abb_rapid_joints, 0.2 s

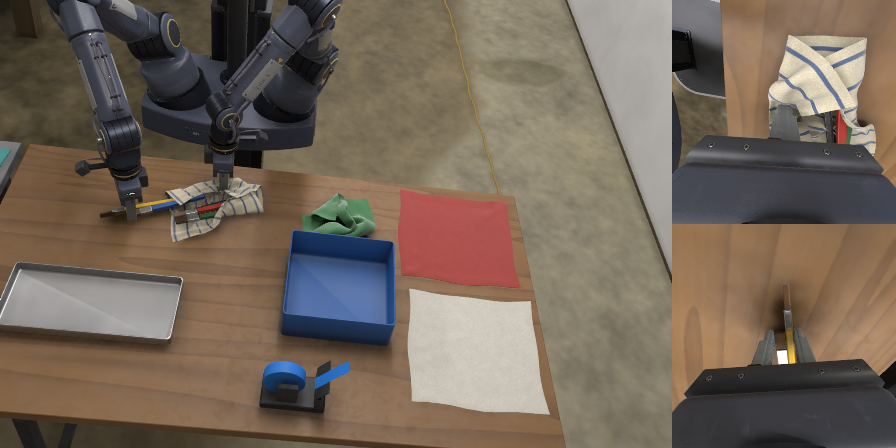R joints 5 41 14 97 -38 52 -82, 492 -178 21, 0 0 -100, -91 -40 0, 28. L joints -26 42 6 114 -34 40 -24, 368 19 15, 0 0 -100, 99 11 0, 0. Torso joints 415. Base. Camera 1624 181 1248, -68 7 -73, -3 99 12
T_ROB_R: MoveAbsJ [5.2,41.2,13.9,96.7,-38.2,51.8,-81.9], vmax, fine, tool0;
T_ROB_R: g_MoveTo 27.6;
T_ROB_L: MoveAbsJ [-26.2,42.0,5.9,113.6,-34.2,40.4,-23.7], vmax, fine, tool0;
T_ROB_L: g_MoveTo 0.0;
Set_torso [415.3];
Set_base [0.0,0.0,0.0];

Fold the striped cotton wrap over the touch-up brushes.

T_ROB_R: MoveAbsJ [10.0,41.1,14.1,93.0,-37.6,53.4,-88.4], vmax, fine, tool0;
T_ROB_R: g_MoveTo 25.0;
T_ROB_L: MoveAbsJ [-26.1,42.2,5.8,113.6,-34.2,40.3,-23.7], vmax, fine, tool0;
T_ROB_L: g_MoveTo 2.2;
Set_base [0.0,0.1,0.0];
